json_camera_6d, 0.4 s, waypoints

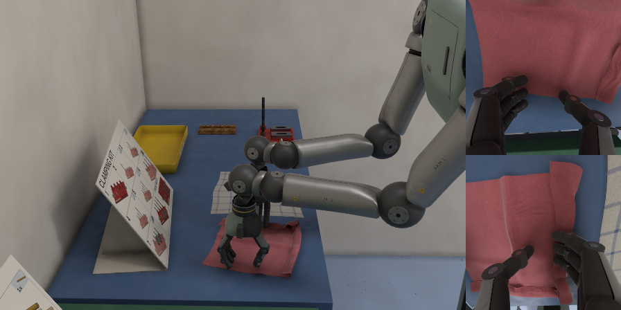R 68 205 1507, 0 94 34, 21 -33 92, 29, tips 0 -24 145, 23 22 146, 0 23 146, -23 23 146. L 28 269 1352, 0 90 43, 97 10 -21, 50, tips 0 34 145, 23 -33 146, 0 -33 147, -23 -33 147. Base. Camera 1699, -2 -90 -43
{"right": {"position": [0.068, 0.205, 1.507], "rotation": [-0.977, -0.073, 0.200, 0.213, -0.332, 0.919], "gripper": 0.029, "thumb": [0.000, -0.024, 0.145], "index": [0.023, 0.022, 0.146], "middle": [0.000, 0.023, 0.146], "ring": [-0.023, 0.023, 0.146]}, "left": {"position": [0.028, 0.269, 1.352], "rotation": [0.230, -0.424, 0.876, 0.973, 0.097, -0.209], "gripper": 0.050, "thumb": [0.000, 0.034, 0.145], "index": [0.023, -0.033, 0.146], "middle": [0.000, -0.033, 0.147], "ring": [-0.023, -0.033, 0.147]}, "base": [0.000, 0.000, 0.000]}

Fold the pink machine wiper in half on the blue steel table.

{"right": {"position": [0.068, 0.206, 1.507], "rotation": [-0.977, -0.072, 0.200, 0.213, -0.330, 0.920], "gripper": 0.030, "thumb": [0.000, -0.025, 0.145], "index": [0.023, 0.024, 0.147], "middle": [0.000, 0.023, 0.147], "ring": [-0.023, 0.024, 0.147]}, "left": {"position": [0.028, 0.276, 1.355], "rotation": [0.230, -0.424, 0.876, 0.973, 0.097, -0.209], "gripper": 0.050, "thumb": [0.000, 0.034, 0.145], "index": [0.023, -0.033, 0.146], "middle": [0.000, -0.033, 0.147], "ring": [-0.023, -0.033, 0.147]}, "base": [0.000, 0.000, 0.000]}
